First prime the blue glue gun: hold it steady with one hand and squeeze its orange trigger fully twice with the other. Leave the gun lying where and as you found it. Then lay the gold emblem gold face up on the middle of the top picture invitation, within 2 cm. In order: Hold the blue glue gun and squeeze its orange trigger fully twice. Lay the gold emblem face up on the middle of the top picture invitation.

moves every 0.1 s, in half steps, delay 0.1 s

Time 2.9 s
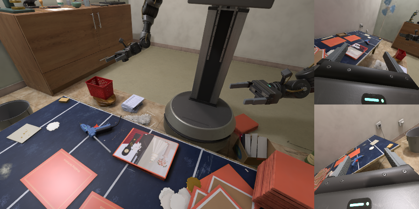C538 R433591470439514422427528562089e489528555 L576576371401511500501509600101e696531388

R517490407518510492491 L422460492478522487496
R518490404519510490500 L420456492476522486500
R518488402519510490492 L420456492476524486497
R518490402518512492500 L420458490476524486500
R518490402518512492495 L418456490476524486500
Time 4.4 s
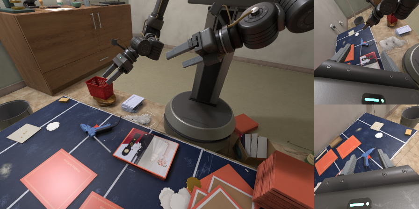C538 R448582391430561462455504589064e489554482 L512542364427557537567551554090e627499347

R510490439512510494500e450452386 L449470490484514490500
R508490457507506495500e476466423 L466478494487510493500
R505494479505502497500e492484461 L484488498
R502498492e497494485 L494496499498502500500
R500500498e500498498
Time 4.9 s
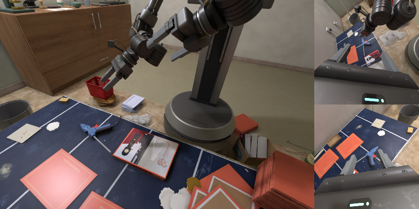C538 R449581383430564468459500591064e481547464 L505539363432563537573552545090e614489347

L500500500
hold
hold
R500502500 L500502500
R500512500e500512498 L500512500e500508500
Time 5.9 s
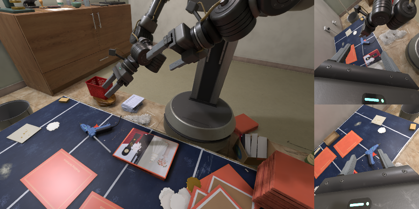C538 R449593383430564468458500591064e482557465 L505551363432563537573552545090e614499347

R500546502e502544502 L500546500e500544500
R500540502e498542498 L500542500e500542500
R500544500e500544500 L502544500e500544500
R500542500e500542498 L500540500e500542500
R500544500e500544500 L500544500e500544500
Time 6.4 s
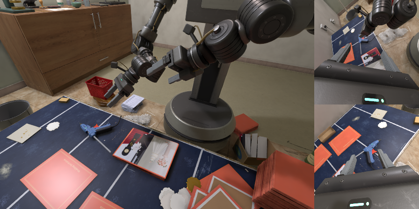C538 R449604383430564468458500591064e482569465 L505562363432563537573552545090e614511347

R500542500e500542498 L500544500e500544500
R500544500e500542498 L502544500e500544500
R500542500e500542498 L500540500e500542500
R500542500e500542498 L500542500e500544500
R500542500e500542498 L500542500e500544500
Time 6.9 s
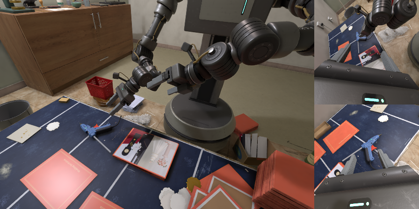C538 R449617383430564468458500591064e482581465 L505575363432563537573552545090e614523347

R500542500e500542498 L500542500e500542500
R500540500e500542498 L500540500e500542500
R500534500e497538493 L500532502e500538498
R500522500e496528491 L500522502e500528498
hold
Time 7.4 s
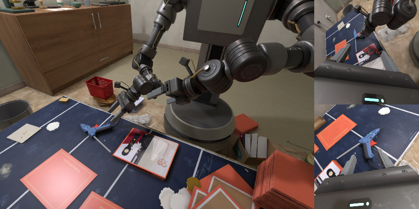C538 R449625383430564468458500591064e482591464 L505583363432563537573552545090e614533347

hold
L502500500
hold
R500502500
R500502500
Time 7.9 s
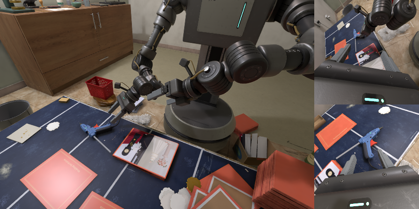C538 R449625383430564468458500591064e481591464 L505583363432563537573552545090e614533347

R498508502
R494520501500500498497e495502515
R486538499500498498500e491504529
R480552496500496498500e502512537
R479554495
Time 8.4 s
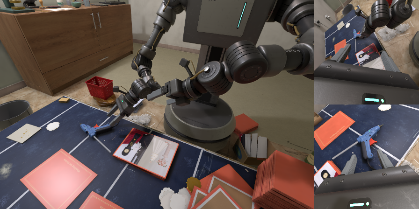C538 R446633382431565468458500591061e481593469 L505583363432563537573552545090e614533347

R479550493
R483536492500498500500
R487524495
R492512498
hold
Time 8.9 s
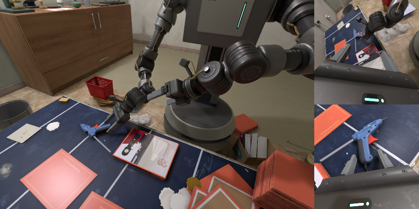C538 R442641381432565467457500590061e485595471 L505583363432563537573552545090e614533347

hold
R500500500500500500460
R500500500500500500460
R500500500500500500460
R500500500500500500460
R500500500500500500490
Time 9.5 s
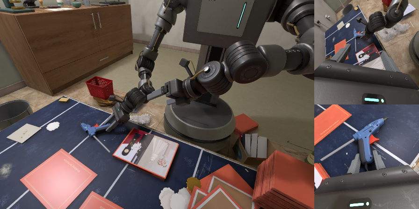C538 R442641381432565467457500590036e485595471 L505583363432563537573552545090e614533347

R500500500500500500490
R500500500500500500490
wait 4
R500488500
R502472500500498500500 L498502500
R507446497502492502500 L498502502
R515432497505484507500e441468505 L497502503
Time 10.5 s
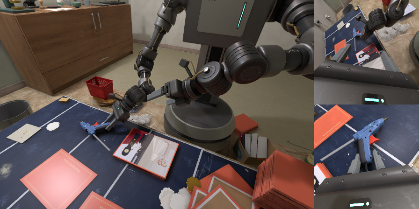C538 R443636381432565466454499589036e481594472 L505583363432563537573552545090e614533347

R525434498508476510500e427456506 L495504503498500500500
R531448501509472512500e430454509 L493506503
R534462502511470513500e441458509 L493506505
R535470500511468513500e447458506 L493506505
R535474500511468513500e452458505 L490508506
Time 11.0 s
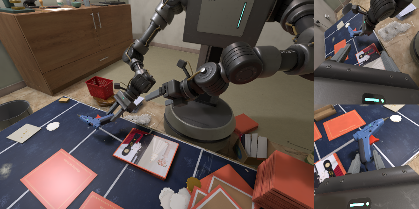C538 R452622381436562454432484572036e464582474 L503585364432563537573552545090e612534348

R535476500511468513500e456458504 L490510506498500500500
R535476500511468513500e459460501 L488510506
R535476500509468514500e461458499 L486510507
R534476502509468512500e466458498 L486512509
R536474502511468513500e467460501 L486514509
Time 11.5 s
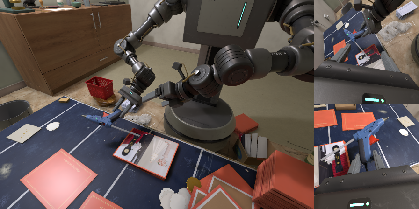C538 R460617381444560443418470549036e454571474 L499588366432564536573552544090e608535350

R537476500511468513500e475470502 L486516507498500500500
R537476500509468512500e479472503 L484514507
R537476500509468512500e480474506 L486512507e482492506
R537476500509468512500 L488512508e485490503
R536476502511468513500 L488510506500500500500e485496505
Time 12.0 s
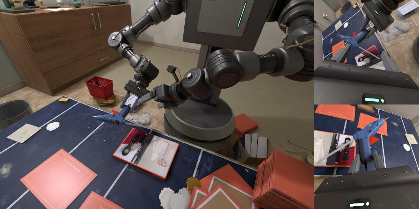C538 R471610381456560433412455517036e448564475 L495592368432564536573552544090e604535352

R536478502511468513500 L490510508e485498505
R537478500509468512500 L490508506e489494504
R536478502509470512500 L491508504e489494504
R534478502509470512500e513522515 L493506503
R530480503508474510500e517524506 L495504503
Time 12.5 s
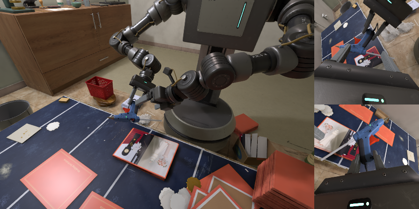C538 R480605381468563429417446489036e450568482 L493594369433564536573552544090e601534353

R520488504506482508500e515518497 L495504503
R512492503505488505500e510510492 L497504503
Re503504495 L498502502
hold
R502498500
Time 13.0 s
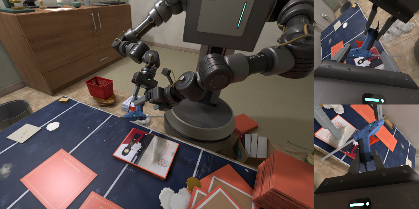C538 R483603382473564428420443479036e452570481 L492595369433564536573552544090e600535353

L500500500
hold
hold
L495504505
L486510509
L474522515e470498516
